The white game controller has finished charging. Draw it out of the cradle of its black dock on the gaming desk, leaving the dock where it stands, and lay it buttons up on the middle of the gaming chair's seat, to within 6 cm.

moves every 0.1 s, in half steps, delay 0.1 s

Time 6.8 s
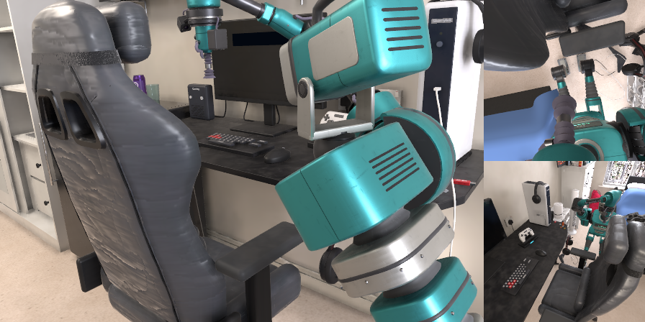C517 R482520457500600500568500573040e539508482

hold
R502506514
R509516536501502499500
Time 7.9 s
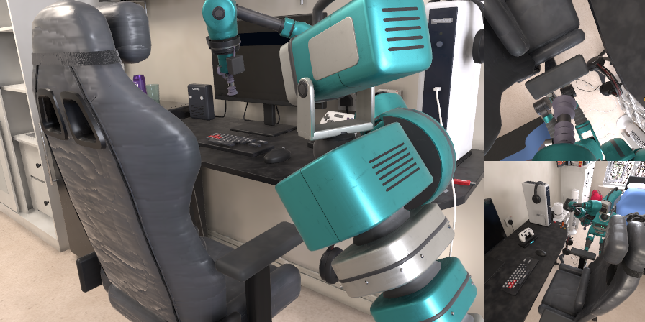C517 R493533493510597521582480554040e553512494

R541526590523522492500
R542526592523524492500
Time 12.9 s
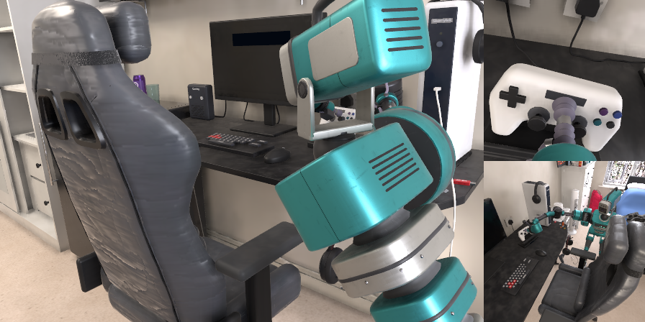C517 R578566591572548551570456443000e586541510

R499458493
R493468490
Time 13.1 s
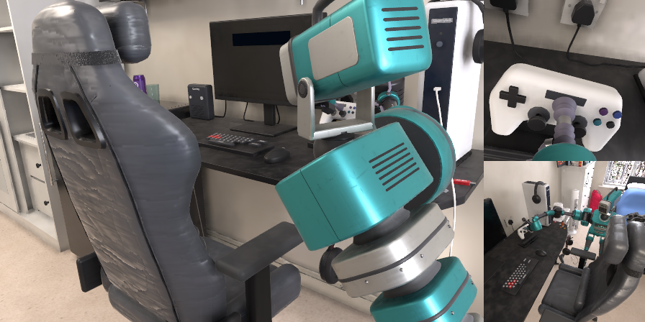C517 R578561590572548551570456443000e586539509

R493482493
hold
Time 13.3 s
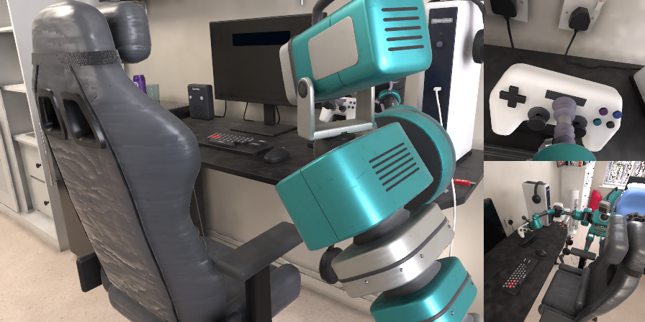C517 R577558589572548551570456443000e586538509

hold
hold
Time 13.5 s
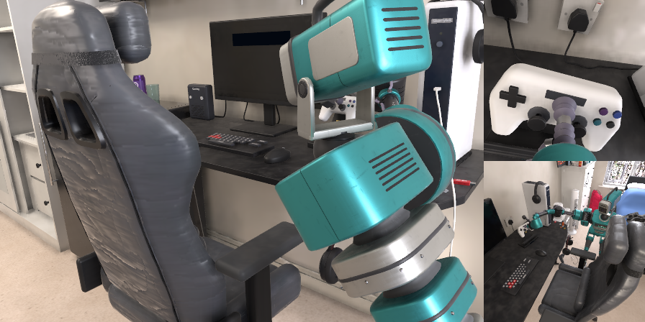C517 R577558589572547551569456443000e586538509

R477488481503502503500
R452480460503506506500
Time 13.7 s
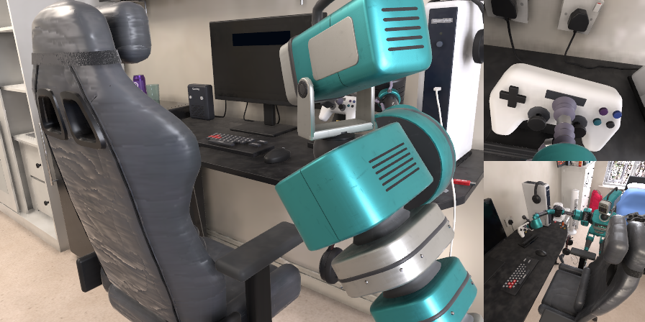C517 R577558588572548551569456443000e586538509

R432482446501514513500
R421490440501522518500
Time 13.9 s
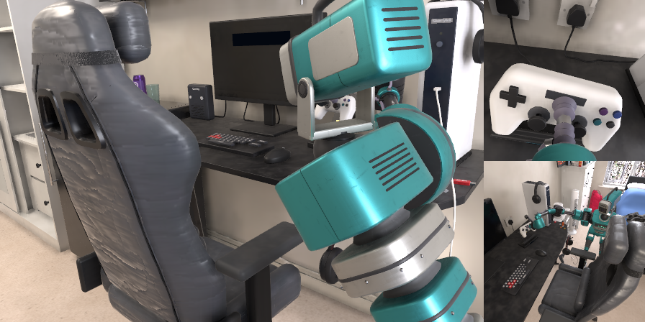C517 R568555582572551548569460439000e584536509

R414498438502524520500
R410504439504526521500
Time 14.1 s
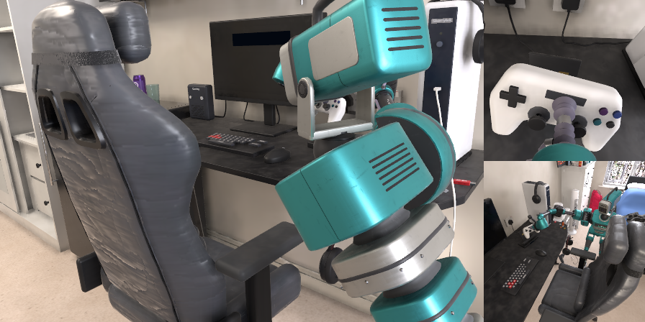C517 R559555575572556542566466433000e578534509

R410510442504526521500e434478494
R410514442502526523500e431468485
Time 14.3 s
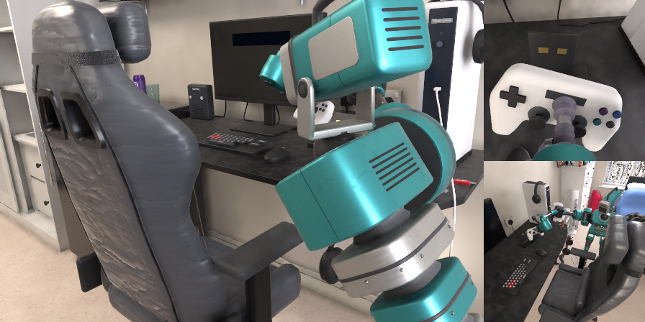C517 R551556570571560537563471428000e575534509

R410514442502526523500e431474482
R411516443502526523500e433484484
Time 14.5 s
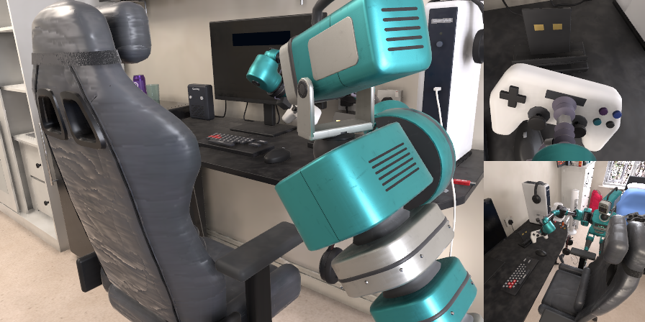C517 R539558562569566530556478420000e564530507

R411520446504526521500e433492484
R410522448504526521500e434500482
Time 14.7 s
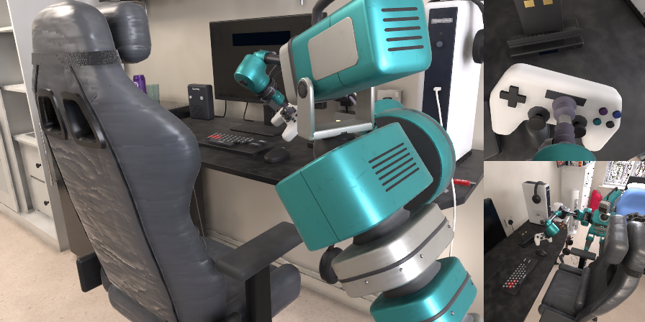C517 R529560556566571524549483415000e556529505

R408524449502526523500e436506481
R408526449502524523500e438514484
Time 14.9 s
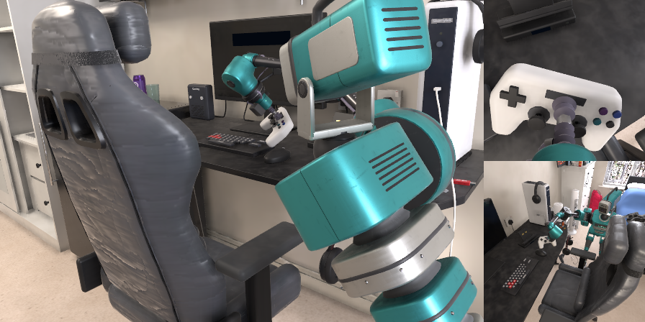C517 R521562552563575520544487411000e552529504

R408528452504524521500e440524483
R409532453504526521500e438530481
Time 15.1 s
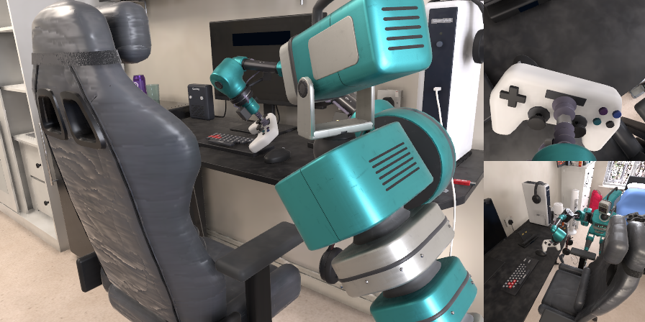C517 R511565547558580515537491407000e545530502

R411536455503526524500e441530481
R411540458503526524500
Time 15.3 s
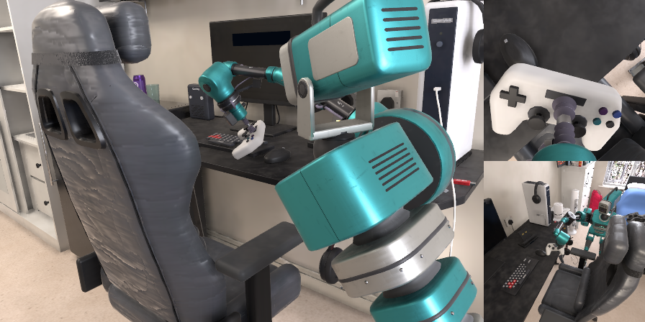C517 R501569542553584511528495404000e538533500

R416550461504524521500
R419560464502524523500
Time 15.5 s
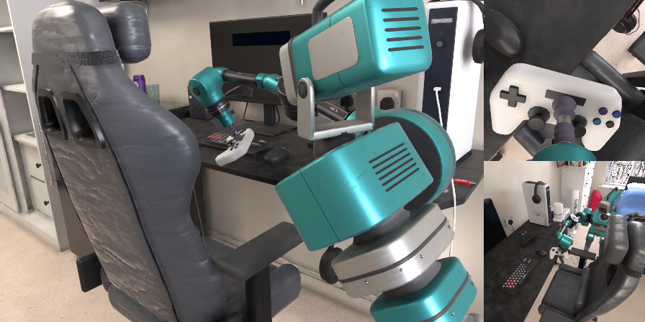C517 R489575536545589507516499401000e529540497

R427568469502526523500
R436576473504526521500
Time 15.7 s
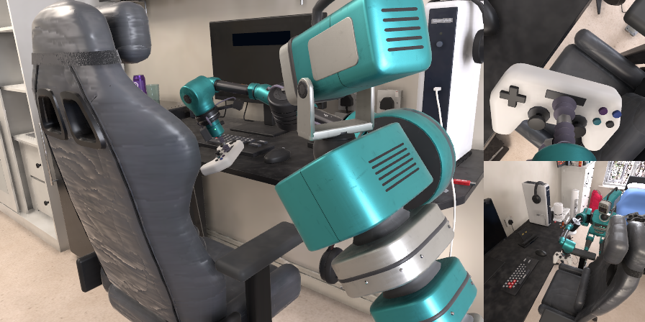C517 R483581533539592504509500400000e526543495

R443584477505524523500
R450590481503524524500
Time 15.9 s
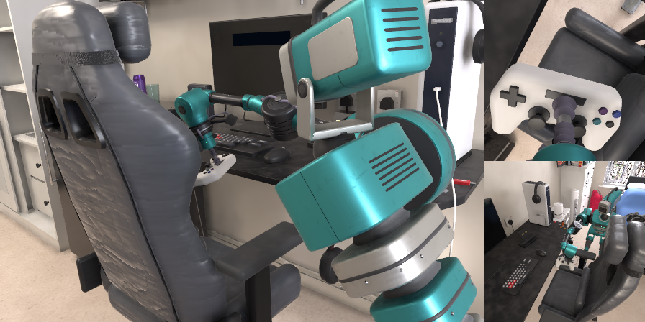C517 R476590530532595502499502400000e522548493

R458596485502526523500
R466598488504526521500
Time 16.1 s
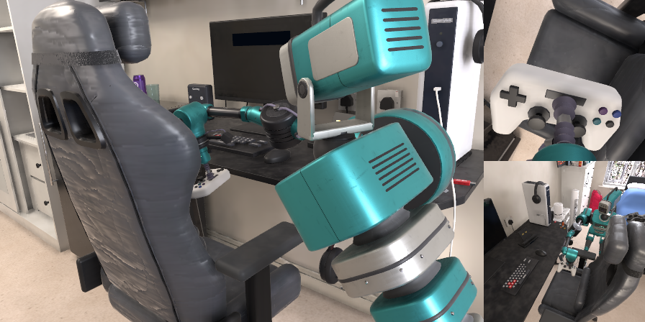C517 R470603528522597500487503401000e521556493

R473602489505526523500
R479602492503524524500
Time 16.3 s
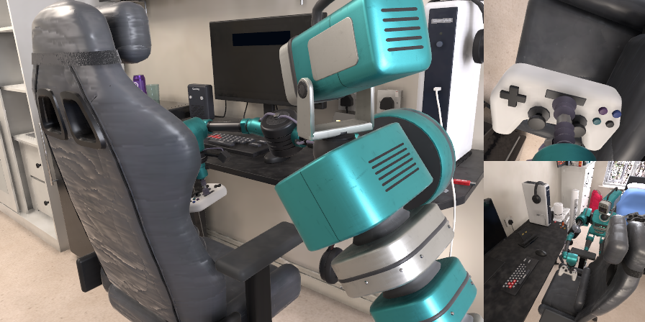C517 R467611527516599500479503402000e521559494

R483602497504522521500
R487600498502518517500
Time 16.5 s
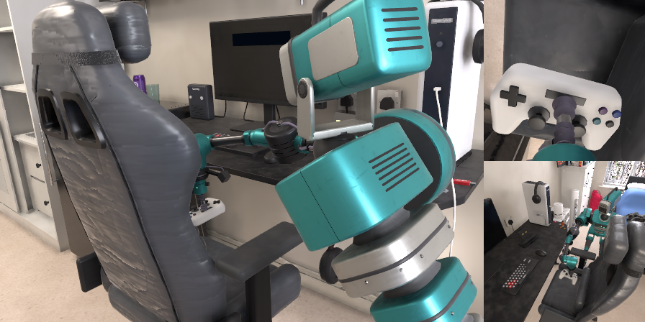C517 R465626526506600500468502405000e524567496

R492586497501512513500
R496568498503508509500
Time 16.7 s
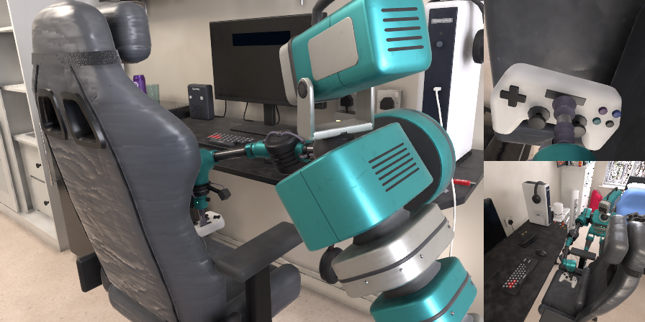C517 R464636525502600500464500407000e524573495

R499538501
hold
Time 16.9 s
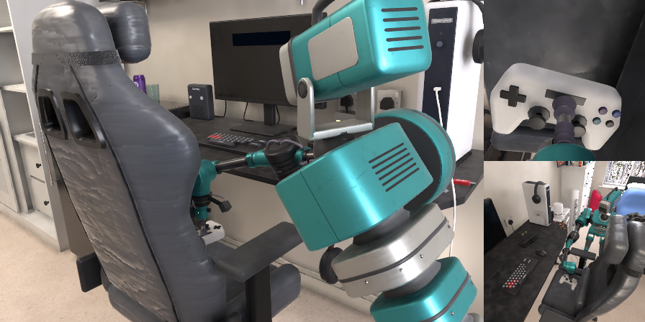C517 R464640525500600500462500407000e523575494

hold
hold
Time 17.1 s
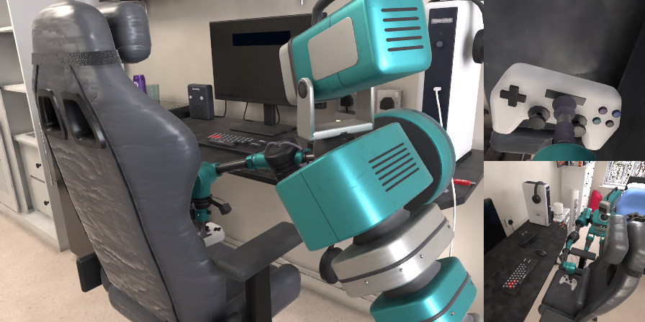C517 R464641526500600501462501407000e523576493

R500500500
R500512500e499510501
R500528500e501528507
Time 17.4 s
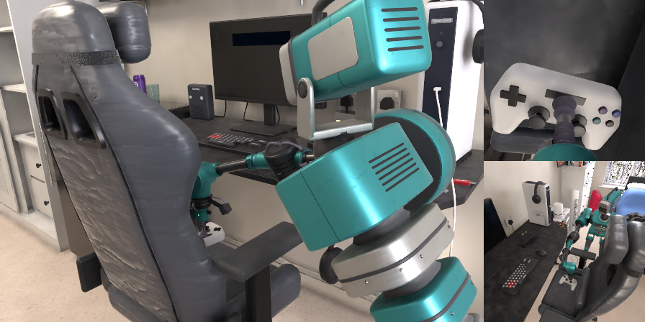C517 R464641526500600501462501407000e523576493

R500540500e504538513
R500536500e507536516
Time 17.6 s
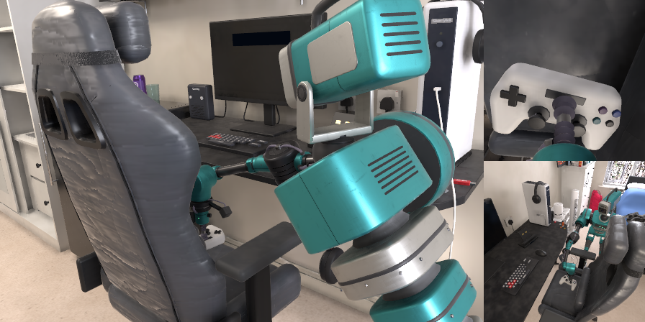C517 R464645525500600500462500407000e523582494

R499524501e509528519
R499508501e508516517
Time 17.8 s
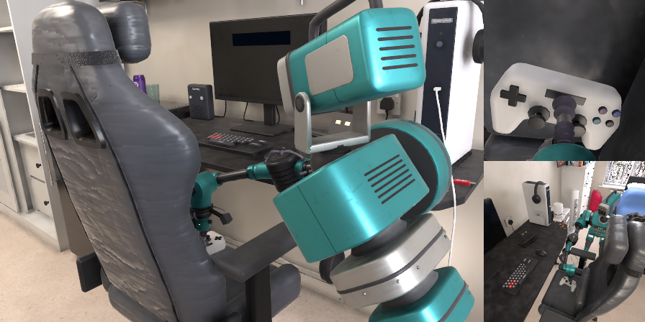C517 R464649525500600501462501407000e524583495

R499496501
hold
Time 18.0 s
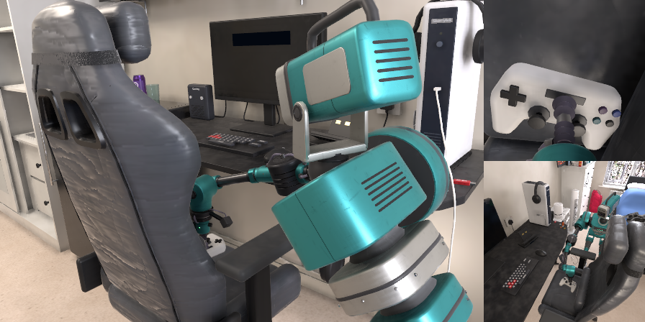C517 R464650526500600501462501407000e525585497

hold
hold
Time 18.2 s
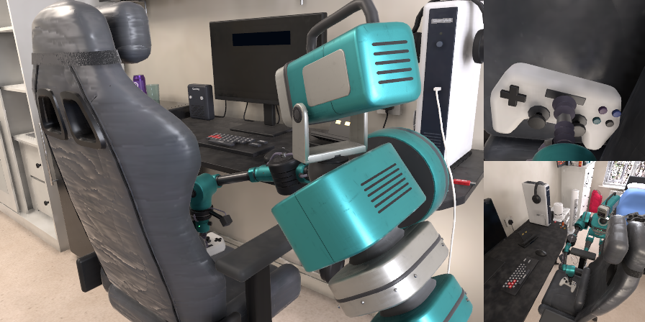C517 R464650526500600501462501407000e525585497

R501524499500502500500
R500548497
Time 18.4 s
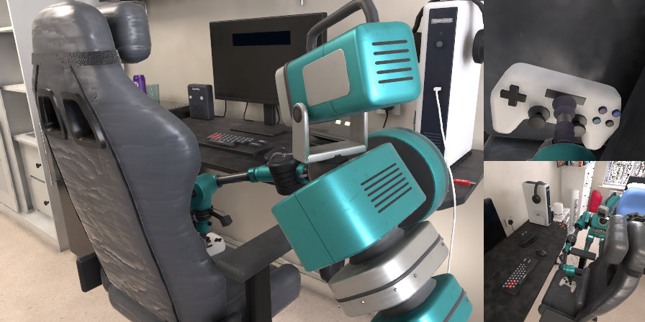C517 R463650526500600501462501408000e524587496

R503554494
R507548493500500500500
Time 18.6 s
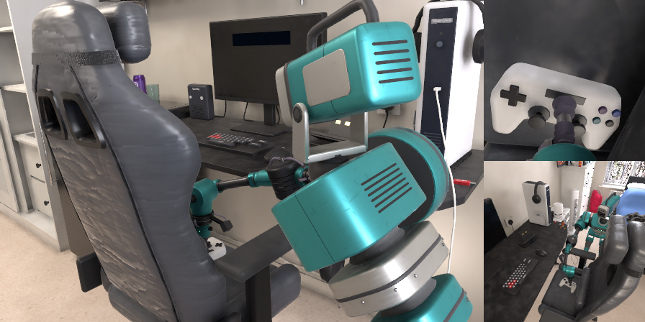C517 R464655525500600500461500408000e523589495

R509538495
R504528493
